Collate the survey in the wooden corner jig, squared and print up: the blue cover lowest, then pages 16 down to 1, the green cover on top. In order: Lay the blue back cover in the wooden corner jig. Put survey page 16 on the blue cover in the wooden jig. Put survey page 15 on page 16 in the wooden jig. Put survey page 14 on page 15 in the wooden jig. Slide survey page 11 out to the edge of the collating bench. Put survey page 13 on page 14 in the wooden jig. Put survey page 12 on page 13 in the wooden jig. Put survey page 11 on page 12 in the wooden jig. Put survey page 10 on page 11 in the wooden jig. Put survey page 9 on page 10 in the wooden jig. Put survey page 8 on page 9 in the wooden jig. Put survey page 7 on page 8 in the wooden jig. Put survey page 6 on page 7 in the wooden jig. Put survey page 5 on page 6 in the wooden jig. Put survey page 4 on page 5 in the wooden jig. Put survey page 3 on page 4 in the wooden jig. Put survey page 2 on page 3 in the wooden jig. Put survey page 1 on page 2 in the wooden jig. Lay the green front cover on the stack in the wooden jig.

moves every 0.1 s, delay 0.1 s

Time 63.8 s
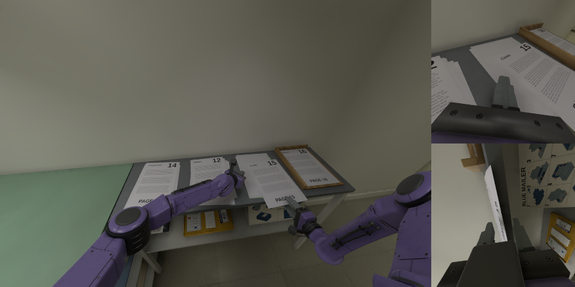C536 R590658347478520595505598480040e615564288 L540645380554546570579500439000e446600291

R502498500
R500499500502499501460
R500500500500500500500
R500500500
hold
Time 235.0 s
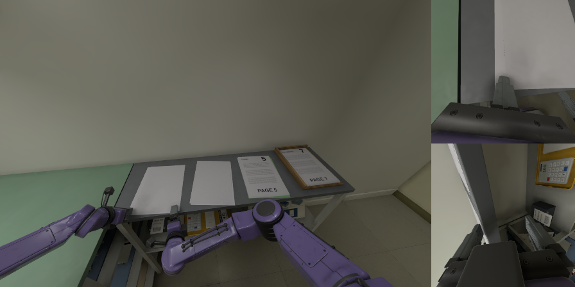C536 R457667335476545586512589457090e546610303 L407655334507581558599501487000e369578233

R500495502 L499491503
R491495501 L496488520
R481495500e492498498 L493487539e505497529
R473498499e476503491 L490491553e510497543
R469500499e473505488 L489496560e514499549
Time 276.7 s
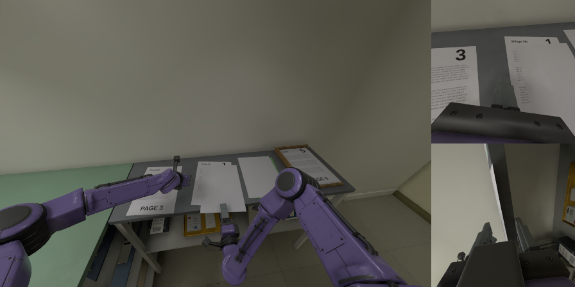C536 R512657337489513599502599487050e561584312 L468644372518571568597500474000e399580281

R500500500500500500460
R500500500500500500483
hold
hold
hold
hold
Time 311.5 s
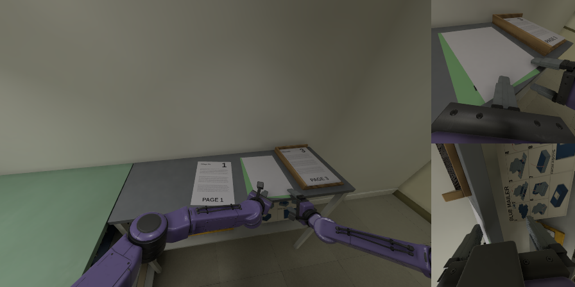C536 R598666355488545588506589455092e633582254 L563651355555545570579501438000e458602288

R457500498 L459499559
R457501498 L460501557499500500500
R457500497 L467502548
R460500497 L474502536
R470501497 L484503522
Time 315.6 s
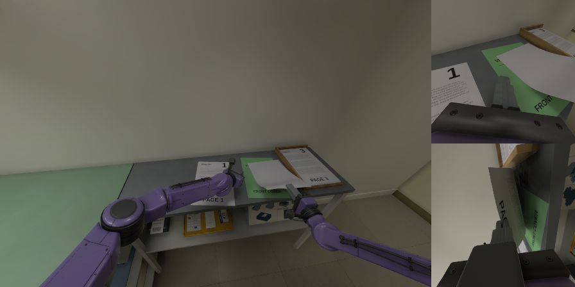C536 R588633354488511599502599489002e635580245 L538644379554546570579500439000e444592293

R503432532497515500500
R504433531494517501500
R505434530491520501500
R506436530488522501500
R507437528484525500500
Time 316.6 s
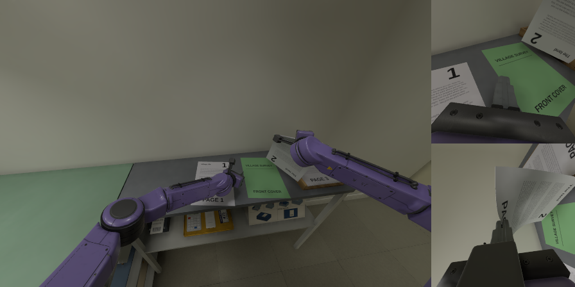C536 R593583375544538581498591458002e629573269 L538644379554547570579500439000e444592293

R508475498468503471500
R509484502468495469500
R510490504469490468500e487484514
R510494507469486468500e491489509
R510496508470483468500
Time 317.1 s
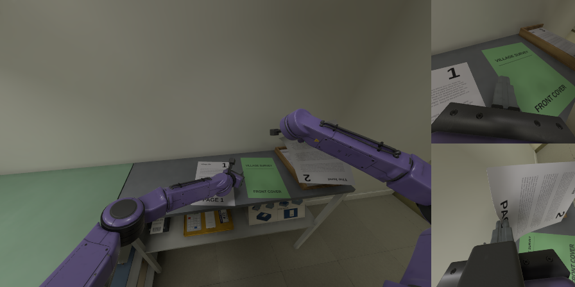C536 R596575375562547563529561426002e621563281 L538644379554546570579500439000e444593293

R510497509470482467500
R510498509469482467500
R509499509469482467500
R510500510469482467500
R509500511469481467500
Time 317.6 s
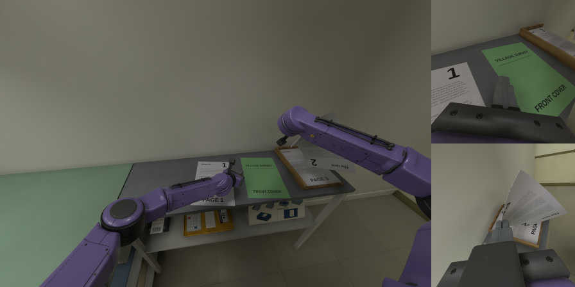C536 R600574378567544559563508423002e618559283 L538644379554546570579500439000e444592293

R510500511469481467500
R510501511468481467500
R509501511468482467500
R509502511468482466500e492483501
R509502512468482466500e489473498
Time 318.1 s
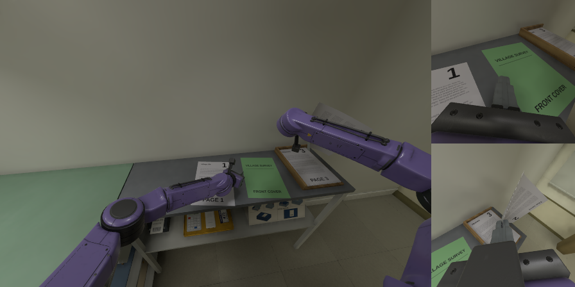C536 R604574383571539559570449450002e616556284 L538644379554546570579500439000e444592293

R509503512469482465500e479454495
R511503512470483465500e466440493
R514503511471484464500e453434493
R518502511474484463500e445439495
R521504511481484462500e447453498
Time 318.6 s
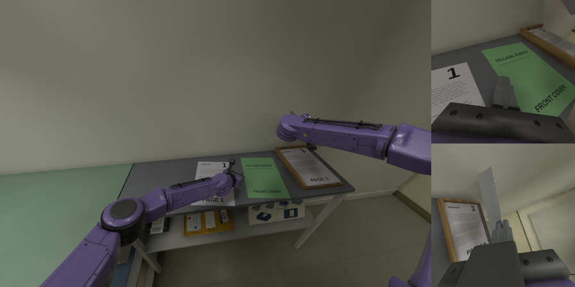C536 R607576388573529562541409494002e607539283 L538644379554546570579500439000e444592293

R525508512491482463500e454469502
R528512514506477469500e471487506
R531515517517470476500e498506508
R534517521521462485500
R537518525519457491500
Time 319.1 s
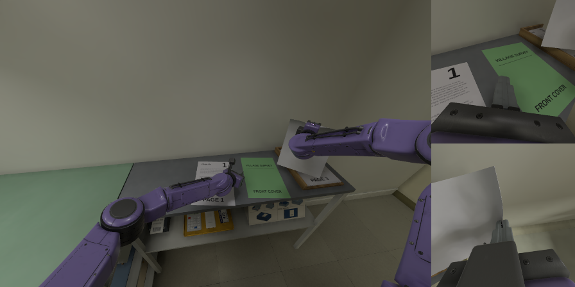C536 R618578394560498580498400499002e593527284 L538643379554546570579500439000e445592293

R543516528515454496500
R548515527509456498500
R550521517503464499500
R547529504497473499500
R536538482493482500500
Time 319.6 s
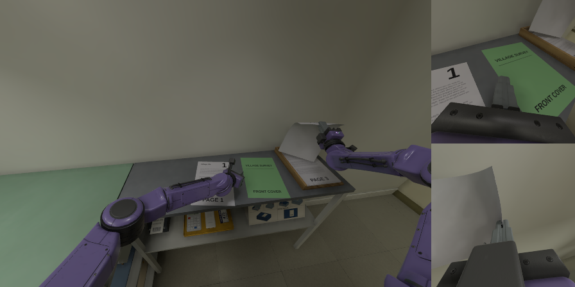C536 R635583405510479597498402480002e610545284 L538644379554547570579500439000e444592293

R523543463491489500500e522512482
R514545448491493500500e522500472
R510545441491495500500e520496470
R507548441492496500500
R506552444492497501500
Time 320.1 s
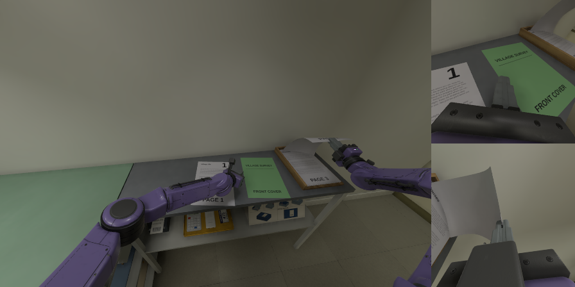C536 R644599389496491600499400491002e618550278 L538644379554546570579500439000e444592293

R505557449492497501500
R505560453492498500500
R505564457492498500500e515523490
R505567460493499500500
R504569464494499500500
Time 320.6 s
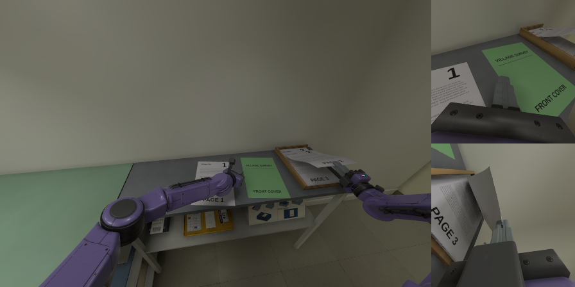C536 R647622370493502600499400502002e623553272 L538644379554546570579500439000e444592293

R503568468495499500500
R502557475
R502544482
R502526489
hold
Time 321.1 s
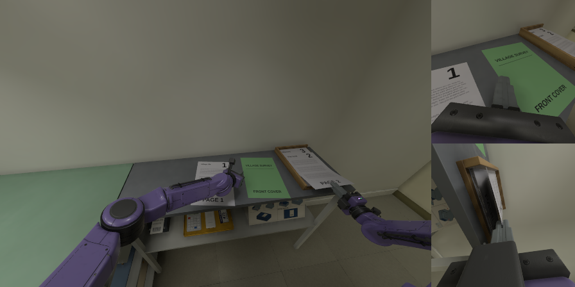C536 R647645360492506600499400506002e629568267 L538644379554547570579500439000e444592293

hold
hold
hold
hold
R497500507
R495500515e502508496
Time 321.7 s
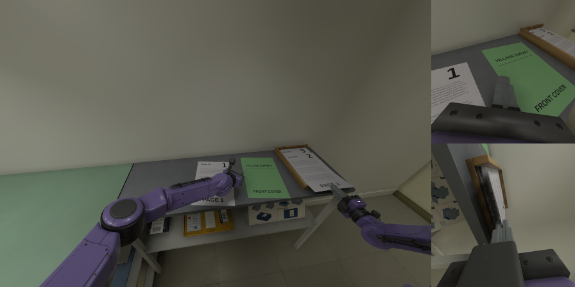C536 R648647359493507600499400507002e630571266 L538644379554547570579500439000e444592293

R494500521
R494500524
R494500524
R493500524
R492500521
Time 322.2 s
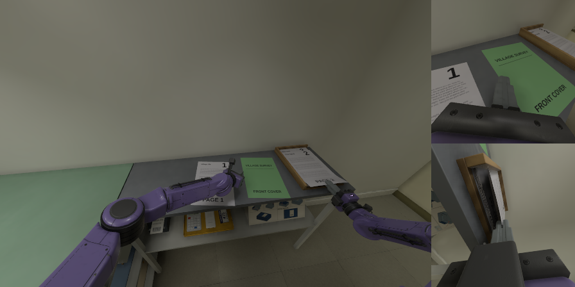C536 R646647367492506600499400506002e630575267 L538644379554547570579500439000e444592293

R492501516499499500500
R493500512
R496500508
R499499505500500500500
R501500503500501500511
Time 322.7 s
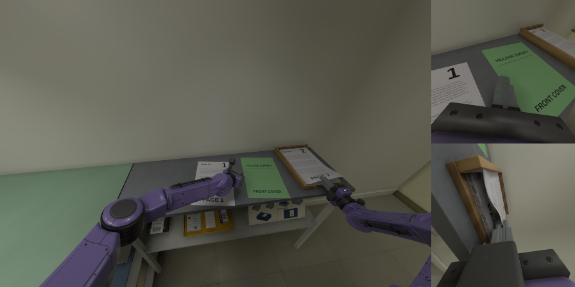C536 R643647373492507599499400507002e628575272 L538644379554547570579500439000e444592293

hold
R500500500
R500500496
R501500493
R501500490
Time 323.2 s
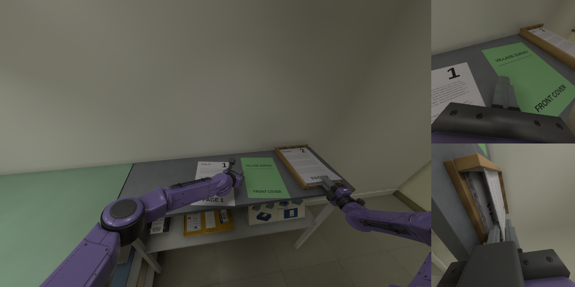C536 R644647373493507599499400507013e628575273 L538644379554547570579500439000e444592293

R502500489
R502499489
R502499488
R502499482
R502499478e509500476 Le500499500
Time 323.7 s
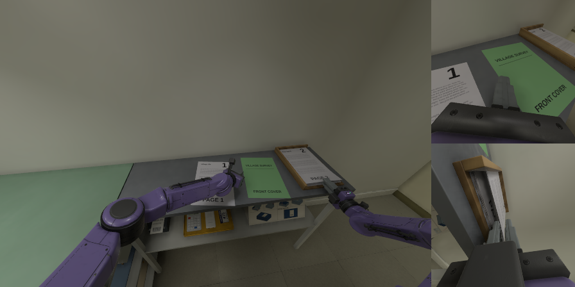C536 R644647369493507599499400507013e629575269 L538644379554546570579500439000e444592293

R502500481e507500480
R500500488
hold
hold
hold
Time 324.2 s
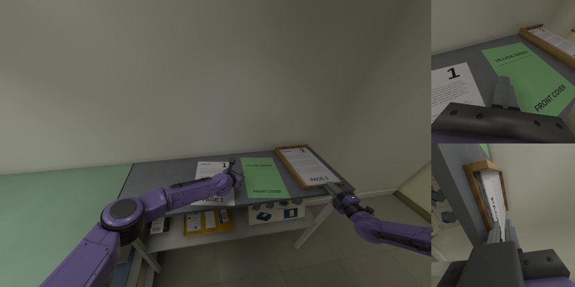C536 R645647363493507599499400507013e632575263 L538643379554546570579500439000e444592293

hold
R486498484500496508500e496484509 L481494491498495501500e477498500
R473495469498493516504e492470515 L462488482496490501500
R455492461496489527500e490465517 L446483475494485502500
R442490462494487534507 L438481472493484502500
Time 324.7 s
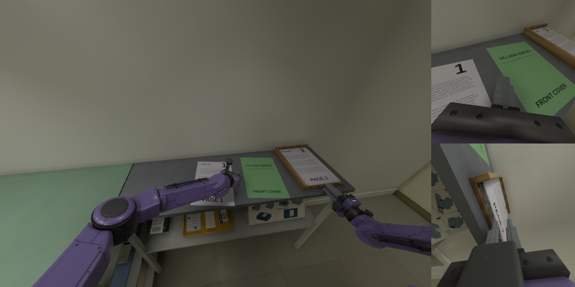C536 R639647358487507599509401508017e630571264 L531642376549549572583499444000e439592293

R433490466492485539500 L436481473493485503500
R429492470489484541506 L435484475493487504500
R427495474486485543500 L434487478494490504500
R425498477482487543507 L432489481494492505500
R423502480478490542500e490487512 L430492482493493505500
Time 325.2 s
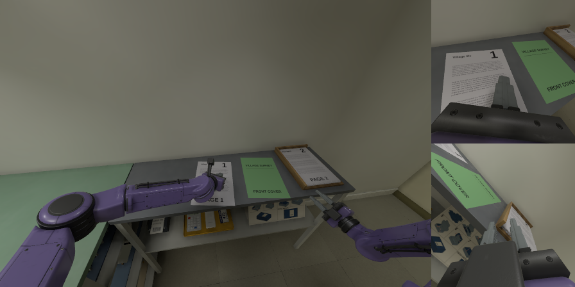C536 R614644346466507594554420526037e626560270 L507635367534556575591499459000e418583290

R423506483475494541506 L430495483492493505500
R425511487472498539500 L430498483491493504500
R427515490470503538506 L430501484489491504500
R429518493468507536500 L430505484488490504500
R431521495467511535506 L432509485487489504500
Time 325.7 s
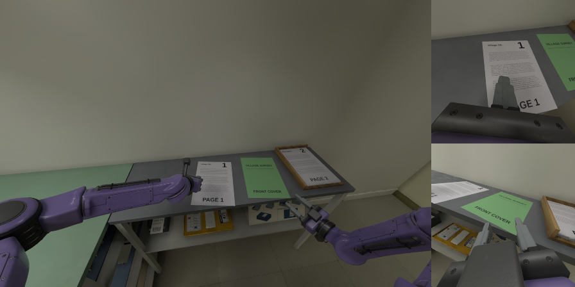C536 R586647341456516588583471547049e623556275 L481634361523566571595500469000e399575282

R433522496468514534500 L448515490490491503500
R434522495469517534505 L467518495493494502500
R435521494470519534500 L484516499
R436519493472521535506
R436516492474523535500
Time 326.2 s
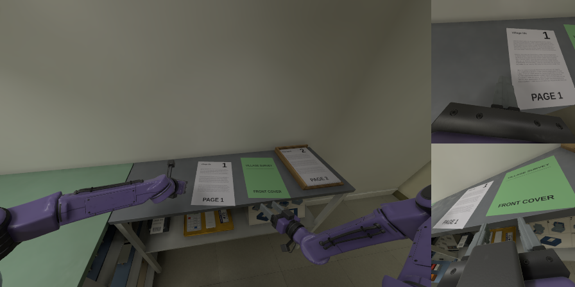C536 R560655340463533587591530528066e620562283 L465639358515574566597500477000e391573275

R435514490477525535506
R435512487480526536500
R435511485482527536506
R435509483484528537500
R435507483487528537506
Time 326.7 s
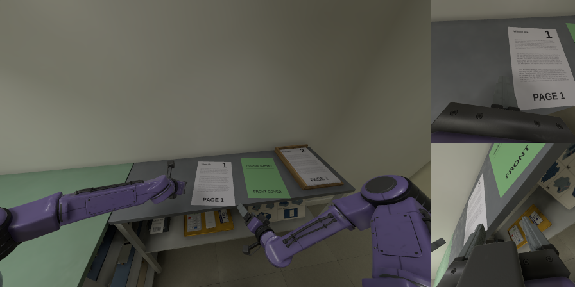C536 R536660336474542587568572485078e609574296 L464640358515574565598501478000e392573275

R434507486489529537500
R433507492490528536506
R436507507492524531500
R444507522495518524500e456533507
R458506530497511514500e470523503
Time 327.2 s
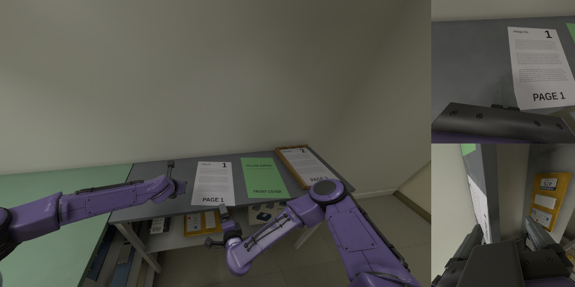C536 R510663334486545588518589457090e587591307 L464640358515574566598501478000e392573275

R472505530
R485503521499502503500
R494501512500500501500
hold
hold
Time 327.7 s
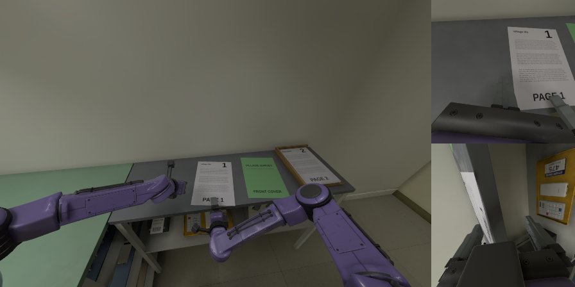C536 R501665343488546588506589455090e578597308 L464640358515574565597501478000e391573275

R500500501
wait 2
R500504500
R500508500
R500510500
R500510500
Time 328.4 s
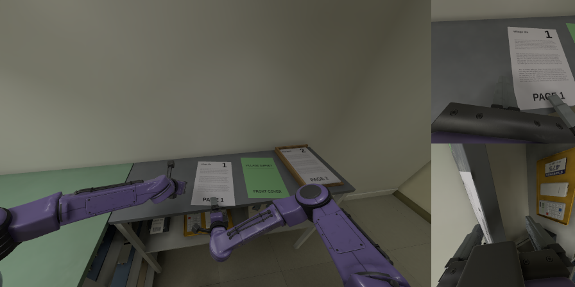C536 R501666343488546588506589455090e578597308 L464640358515574565597500478000e391573275

R500506500
R501503498
R502502492
R503502485
R504502477
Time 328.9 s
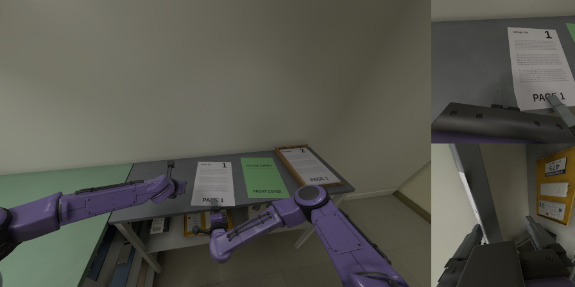C536 R501667342488545589506590456091e578598307 L464640358515574566597500478000e391573275

R504502473
R504502474
R504502478
hold
R501501493500501500500
